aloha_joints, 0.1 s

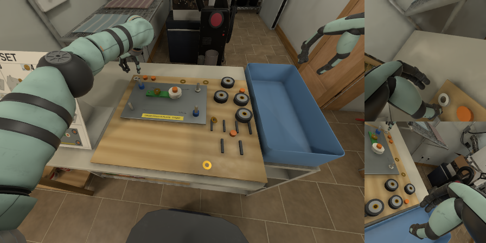R joints 75 78 -25 109 121 -101 50, 527 -252 244, 0 0 -100, 87 50 0, 34, tips 12 16 105, 18 62 105, 3 62 105. L joints 101 36 -90 34 103 -108 136, 715 313 65, 0 0 -100, -17 -98 0, 40, tips 13 -13 105, 18 -66 106, 3 -66 105. Torso joints 162. Base. Head 7 42. Camera 196 10 444, 56 10 -82, 12 -99 -3
[1.764, 0.626, -1.565, 0.595, 1.797, -1.890, 2.366, 0.50, 0.013, -0.013, 0.105, 0.018, -0.066, 0.106, 0.003, -0.066, 0.105, 1.306, 1.366, -0.445, 1.899, 2.110, -1.765, 0.879, 0.42, 0.012, 0.016, 0.105, 0.018, 0.062, 0.105, 0.003, 0.062, 0.105, 0.162, 0.000, 0.000, 0.000, 0.127, 0.730]

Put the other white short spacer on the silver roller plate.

[1.749, 0.614, -1.566, 0.584, 1.785, -1.871, 2.362, 0.37, 0.013, -0.019, 0.105, 0.018, -0.060, 0.106, 0.003, -0.061, 0.105, 1.306, 1.365, -0.445, 1.899, 2.110, -1.765, 0.879, 0.42, 0.012, 0.016, 0.104, 0.018, 0.061, 0.105, 0.004, 0.062, 0.105, 0.162, 0.000, 0.000, 0.000, 0.127, 0.730]
